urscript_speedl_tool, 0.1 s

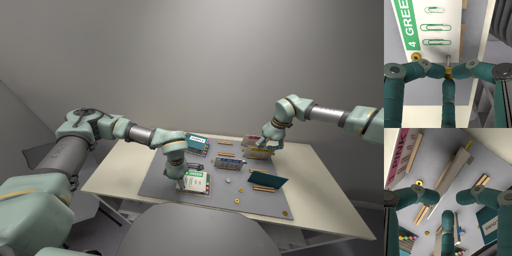R 362 497 420, 1 100 6, -14 6 -99, 25, tips 0 -21 133, 17 10 133, -18 10 132. L -58 541 270, -1 100 1, 37 1 -93, 11, tips 0 14 132, 12 -6 133, -13 -6 132. Base. Camera 628, 0 67 75, 100 0 0

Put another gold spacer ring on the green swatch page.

speedl(in_tool([0.000, 0.000, 0.000, 0.00, 0.00, 0.00]), a=5) # right
rq_move(210) # right
set_thumb([0.000, 0.000, 0.000]) # right
set_index([0.000, 0.000, 0.000]) # right
set_middle([0.000, 0.000, 0.000]) # right
speedl(in_tool([0.003, -0.003, 0.026, 0.00, 0.00, 0.00]), a=5) # left
rq_move(255) # left
set_thumb([0.000, 0.000, 0.000]) # left
set_index([0.000, 0.000, 0.000]) # left
set_middle([0.000, 0.000, 0.000]) # left
set_base([0.000, 0.000, 0.00])
